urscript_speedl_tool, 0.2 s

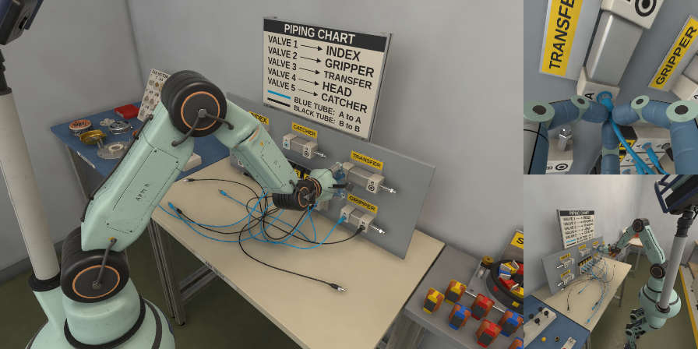R 235 566 839, 63 28 72, -30 95 -10, 6, tips 0 -12 133, 9 5 131, -9 5 132. Base. Camera 799, 0 55 84, 100 0 0

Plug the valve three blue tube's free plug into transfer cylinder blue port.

speedl(in_tool([0.002, 0.000, -0.022, 0.00, 0.00, 0.00]), a=5)
rq_move(255)
set_thumb([0.000, -0.012, 0.003])
set_index([0.010, 0.006, 0.005])
set_middle([-0.010, 0.003, 0.007])
set_base([0.000, 0.000, 0.00])
